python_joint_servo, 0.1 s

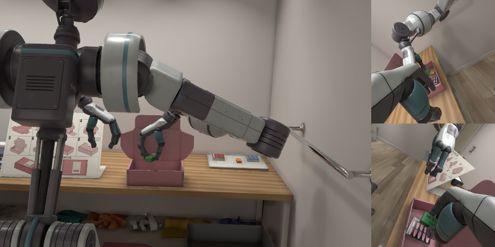R joints 41 65 -27 130 83 -67 -28, 490 -223 916, 0 -1 -100, 29 96 -1, 25, tips 22 34 153, 30 80 154, 6 79 154. L joints 96 45 -84 137 72 -58 8, 432 -30 975, 0 1 -100, -11 99 1, 47, tips 21 -24 153, 30 -92 154, 6 -92 154. Torso joints 475. Base. Camera -1030 -377 1329, 98 1 -17, 1 -100 3
right.servo_j([0.708, 1.134, -0.463, 2.263, 1.456, -1.162, -0.495])
right.gripper.move(0.025)
right.move_thumb(0.022, 0.034, 0.153)
right.move_index(0.030, 0.080, 0.154)
right.move_middle(0.006, 0.079, 0.154)
left.servo_j([1.672, 0.789, -1.467, 2.388, 1.251, -1.016, 0.135])
left.gripper.move(0.047)
left.move_thumb(0.021, -0.024, 0.153)
left.move_index(0.030, -0.092, 0.154)
left.move_middle(0.006, -0.092, 0.154)
torso.move(0.475)
base.move(0.000, 0.000, 0.000)

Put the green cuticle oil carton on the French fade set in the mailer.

right.servo_j([0.724, 1.114, -0.478, 2.262, 1.450, -1.178, -0.502])
right.gripper.move(0.010)
right.move_thumb(0.023, 0.045, 0.150)
right.move_index(0.030, 0.072, 0.152)
right.move_middle(0.006, 0.075, 0.153)
left.servo_j([1.671, 0.788, -1.467, 2.389, 1.250, -1.016, 0.137])
